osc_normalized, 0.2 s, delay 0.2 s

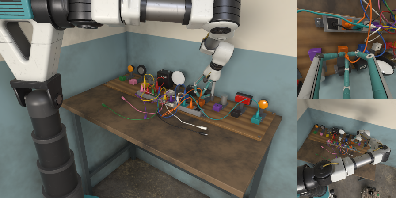R 463 -600 66, 33 23 -92, 78 48 40, 7, tips 0 -11 197, 8 4 198, -8 6 198. Base. Camera -655 -488 608, 88 13 -46, 14 -99 -1

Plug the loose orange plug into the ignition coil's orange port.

[0.013, -0.008, -0.011, 0.000, 0.000, 0.000, 0.69, 0.000, 0.000, 0.000, 0.000, 0.000, 0.000, 0.000, 0.000, 0.000, 0.000, 0.000, 0.000]
